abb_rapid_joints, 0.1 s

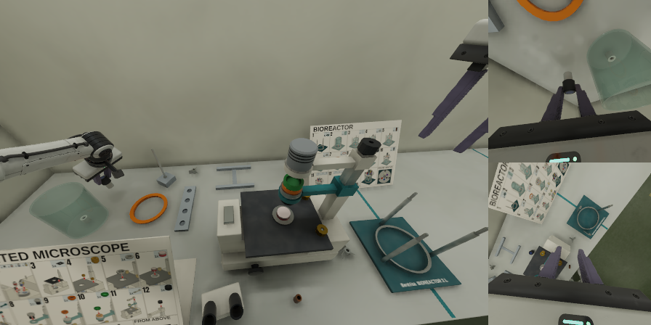R joints 145 56 -122 90 118 -106 88, 425 -363 1195, 1 0 -100, -85 -52 0, 42. L joints 87 54 -111 67 58 -67 -82, 576 589 878, 21 56 -81, -94 34 -1, 30. Torso joints 389. Base. Head 2 42. Camera 153 3 1364, 74 3 -67, 4 -100 0
T_ROB_R: MoveAbsJ [145.1,55.9,-121.8,89.8,118.3,-105.8,87.9], vmax, fine, tool0;
T_ROB_R: g_MoveTo 41.9;
T_ROB_L: MoveAbsJ [87.4,54.4,-111.3,67.3,58.5,-67.2,-82.3], vmax, fine, tool0;
T_ROB_L: g_MoveTo 30.1;
Set_torso [388.7];
Set_base [0.0,0.0,0.0];
Set_head [2.2,42.1];

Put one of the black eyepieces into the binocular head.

T_ROB_R: MoveAbsJ [144.9,54.1,-118.5,91.1,120.5,-107.5,75.2], vmax, fine, tool0;
T_ROB_L: MoveAbsJ [92.5,59.7,-108.5,76.6,66.4,-74.2,-85.8], vmax, fine, tool0;
T_ROB_L: g_MoveTo 21.3;
Set_torso [387.4];
Set_base [0.1,0.0,0.0];
